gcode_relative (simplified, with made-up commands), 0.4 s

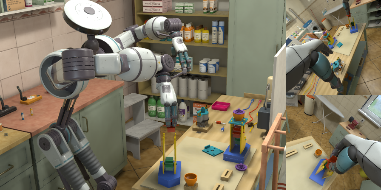R 624 -238 1120, 5 3 -100, 36 -93 -1, 16, tips 22 38 152, 30 75 154, 6 75 154. L 469 361 1195, 1 0 -100, -72 70 -1, 119, tips 22 14 152, 30 -130 154, 6 -130 154. Camera 1132 -1714 1784, -38 87 -33, 92 38 -4

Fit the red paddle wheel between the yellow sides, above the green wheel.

T1 G91 G1 X-3.1 Y-3.2 Z-25.2 A0.2 B0.1 C-2.1 S1.4
T2 G91 G1 X0.1 Y0.0 Z0.0
